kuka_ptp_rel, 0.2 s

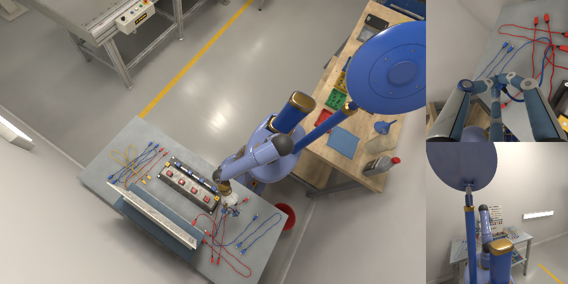R joints -3 23 -32 115 67 71 36, 505 14 203, 30 69 -66, -8 -67 -74, 4, tips 0 -5 143, 12 4 145, -12 4 145. Torso joints 560. Base. Camera 660 -134 1315, -35 -15 -92, -54 84 7

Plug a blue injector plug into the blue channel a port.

PTP_REL {A1 0.97, A2 -1.33, A3 -1.07, A4 2.15, A5 5.51, A6 -3.66, A7 5.38}
GRIP(20.0)
